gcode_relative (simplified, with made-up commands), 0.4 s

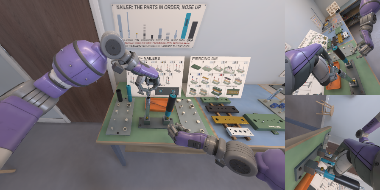R 434 -89 885, 86 37 -34, -40 92 0, 12, tips 15 28 124, 15 66 125, 6 43 74, -10 40 66. L 496 41 1029, 2 -6 -100, -39 92 -6, 0, tips 18 -34 107, 19 -55 108, 6 -44 66, -10 -41 59. Base. Head 10 42. Camera 176 14 1295, 73 13 -67, 17 -99 0

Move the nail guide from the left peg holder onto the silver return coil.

T1 G91 G1 X0.0 Y0.0 Z0.0 A0.0 B0.0 C0.0 S12.1
T2 G91 G1 X-1.2 Y0.1 Z-8.2 A-0.4 B0.7 C0.0 S0.0
